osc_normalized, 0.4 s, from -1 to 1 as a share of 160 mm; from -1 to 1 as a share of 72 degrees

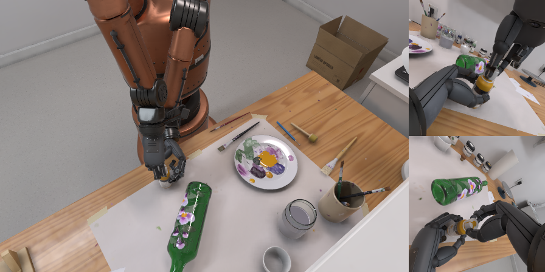R 493 -274 848, 0 1 -100, 83 -55 -1, 18, tips 12 23 104, 20 54 105, 6 54 105, -8 37 47. L 493 -271 798, 45 -85 -26, -89 -47 0, 28, tips 13 -19 104, 20 -60 105, 6 -60 105, -8 -36 47. Camera 841 -376 1490, -47 33 -82, 57 82 0

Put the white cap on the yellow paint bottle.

[0.006, 0.000, 0.005, -0.004, -0.002, -0.528, 0.92, 0.000, 0.000, 0.000, 0.000, 0.000, 0.000, 0.000, 0.000, 0.000, 0.000, 0.000, 0.000, 0.000, 0.001, 0.000, 0.000, 0.000, 0.000, 0.67, 0.000, 0.000, 0.000, 0.000, 0.000, 0.000, 0.000, 0.000, 0.000, 0.000, 0.000, 0.000]
